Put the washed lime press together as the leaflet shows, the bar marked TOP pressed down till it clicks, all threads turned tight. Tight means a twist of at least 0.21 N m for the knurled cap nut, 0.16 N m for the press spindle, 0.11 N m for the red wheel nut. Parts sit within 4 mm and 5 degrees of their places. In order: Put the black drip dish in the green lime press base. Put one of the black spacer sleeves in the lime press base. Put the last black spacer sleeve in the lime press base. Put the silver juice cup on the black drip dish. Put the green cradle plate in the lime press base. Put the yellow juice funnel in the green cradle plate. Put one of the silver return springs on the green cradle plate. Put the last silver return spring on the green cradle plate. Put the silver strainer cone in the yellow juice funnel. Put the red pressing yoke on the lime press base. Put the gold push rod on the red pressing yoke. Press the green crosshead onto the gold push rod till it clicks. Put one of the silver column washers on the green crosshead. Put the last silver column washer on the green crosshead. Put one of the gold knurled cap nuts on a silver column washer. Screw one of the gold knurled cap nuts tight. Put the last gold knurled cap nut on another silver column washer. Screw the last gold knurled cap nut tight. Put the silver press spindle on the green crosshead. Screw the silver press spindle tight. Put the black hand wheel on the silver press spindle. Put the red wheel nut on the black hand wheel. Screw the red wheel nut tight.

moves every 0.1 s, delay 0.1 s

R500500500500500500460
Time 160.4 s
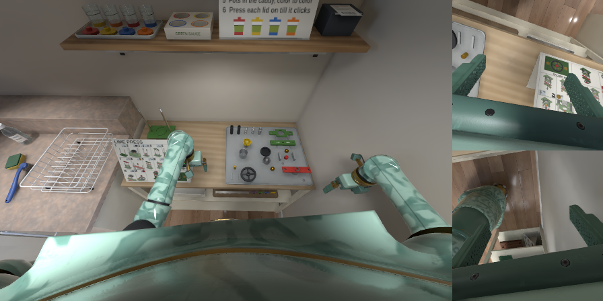C557 R620661305500600501600500508110e613591234 L459658325500600500400500492110e445609254 E496557

R496510498499500498460 L505495504
R490527495498500495460 L512487510500499500500
R485541493498499493460 L518481515500497499500e508492518
R483546491498498492460 L522478518500497499500e506490523
R480549488500496491470 L523476519500497500500e506488525
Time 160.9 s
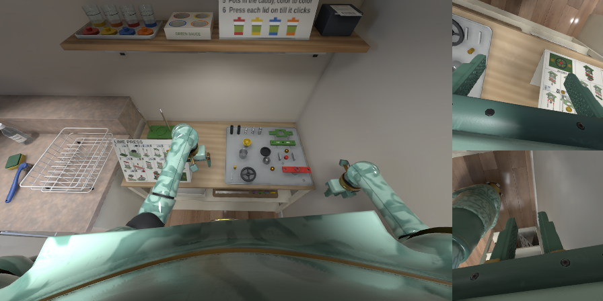C557 R616674303507600498599493509016e609595235 L465653330500600500401500489110e448607258 E496557

R478552485501493490500 L523475518500497500500e509487525
R475555483502489489500 L522475518500497500500e508485525
R472556482504486490500 L523475518500497500500e509483525
R467555480505482493500 L522475518500497500500e507482525
R463553478506479496500 L522474518500496500500e510481524
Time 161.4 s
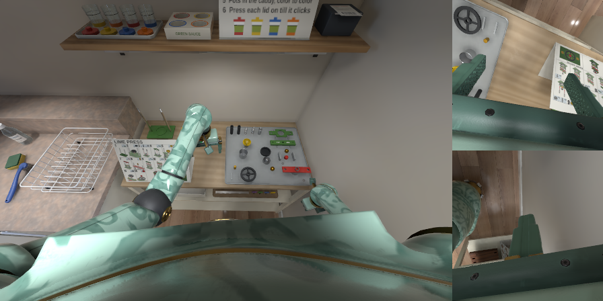C557 R603702295524597504594476525000e595604235 L477640339499600500401500484110e452600271 E496557

R459548476506478499500 L522474518500496499500e511479523
R456543475505477502500 L522473517500496499500e507477524
R456537475503478505500 L521473517500497500500e503474526
R457532475502480507500 L520473517500496500500e502472526
R459527476500483508500 L520472517500496500500e503469525
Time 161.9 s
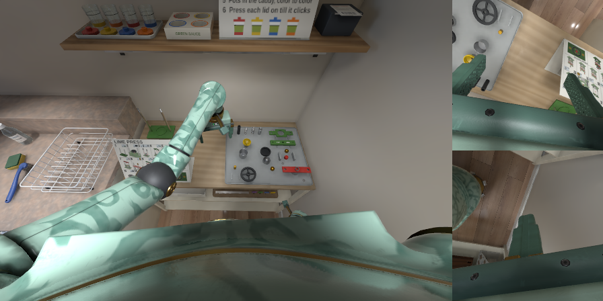C557 R582725283517597519578475557000e583609236 L488627349499600500403499477110e456588284 E496557

R461523476499484508500 L521472516500496499500e504467524
R472515483499489507500 L520471515500495499500e505464523
R487506492499495504500 L519470515500495500500e506461520
L518469514500495500500e511460517
L517468514500494500500
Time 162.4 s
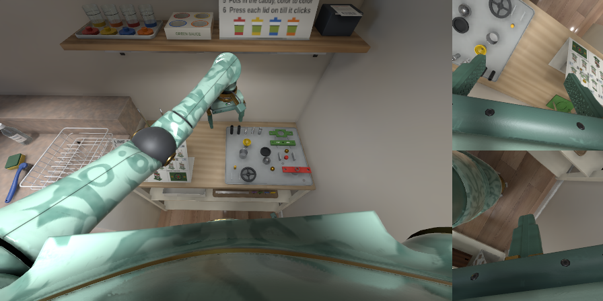C557 R569733275503598521568483572000e574611240 L498612357499600500405499469110e459569297 E496557

R501500499 L516467512501494499500
L514466510501493499500
L510464508500492500500
L506463505500492500500
L501463499500491500500e497480504
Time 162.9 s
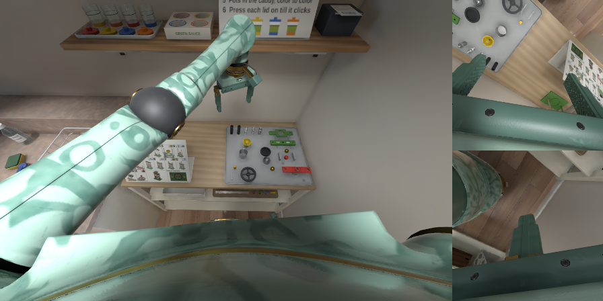C557 R569733274503598520568483571000e575611240 L505594363500600499410500457110e468548301 E496557

L494464494500490500500e481495507
L488470490500491500500e475506508
L485478488500492500500e474510507
L488488489e479508505
L494495493499498500500
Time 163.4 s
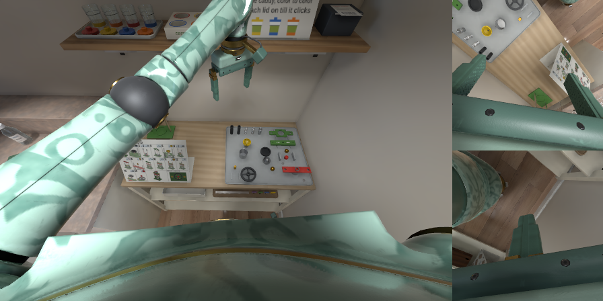C557 R569733274503598520568483571000e575611240 L502578359500600501418501443110e461545304 E496557

hold
hold
L500500500
R499500500 L499501500
R499503500e499503500 L499503499e498501501
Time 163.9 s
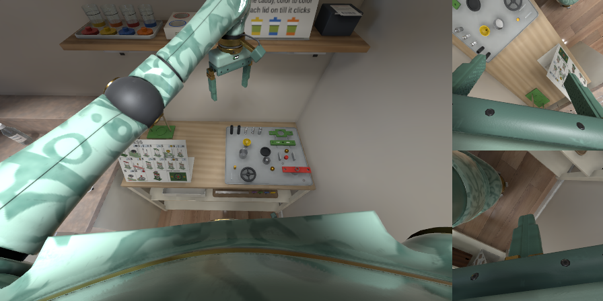C557 R569733274503598520568483571000e574611240 L501578358500600500418500442110e457546304 E496557

R500507500e500507499 L499506499e497504501
R500510500e500511498 L500510500e497507502
R500513500e500514498 L501513500e497510501
R500516499e500517499 L500516500e497514501
R500520499e499520500 L499519499e497517501
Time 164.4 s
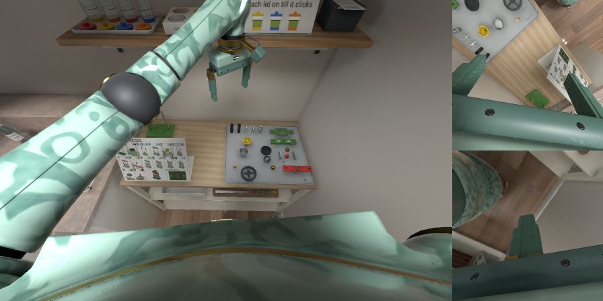C557 R569733274503598520568483571000e574610240 L501578358500600500418500442110e456544305 E496557

R500523499e497522502 L499522500e497519501
R499525500e493523506 L500526500e497521501
R500526501e489523511 L500527500500500500500e498522501
R500523501e494522506 L500524499e498521501
R500520500e500521499 L500520499e498519501
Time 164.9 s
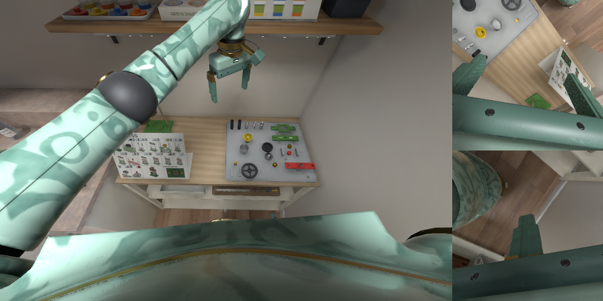C557 R568735274503598520568483571000e571611242 L501580358500600500418500442110e455543305 E496557

R501520499e502521498 L500519499e499518501
R500522499e498522502 L500521499e499520501
R500521500e500521500 L500521500e499520501
R499521500e500521500 L499521500e499519501
R500522499e499522501 L499522500e498520501
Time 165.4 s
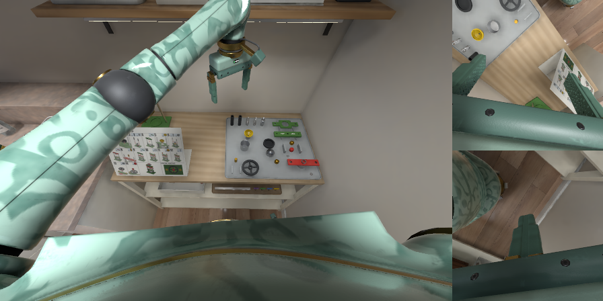C557 R569735274503598520568483571000e571611242 L501580358500600500418500442110e454542305 E496557

R500521500e500522499 L500520500e499520501
R500521500e500522500 L500521499e499520501
R501521500e500521500 L500521499e499520501
R500521500e501521499 L500521500e499520501
R500520499e503521497 L500520500e499519501
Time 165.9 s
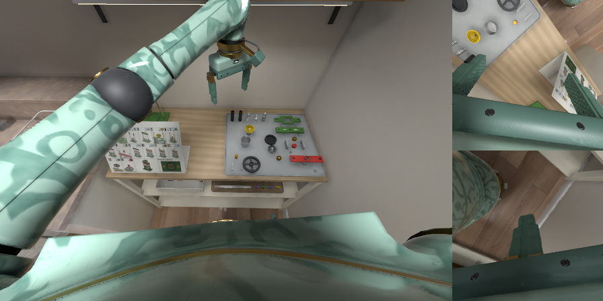C557 R569735274503598520568483571000e570611242 L501580357500600500418500442110e453542306 E496557

R500520499e502521497 L500520499e499519501
R500522500e498522502 L500522499e498521501
R499522500e499522501 L500522500e498521502
R500521500e502522498 L499521500e498520502
R500522499e500522500 L499521500e498521502
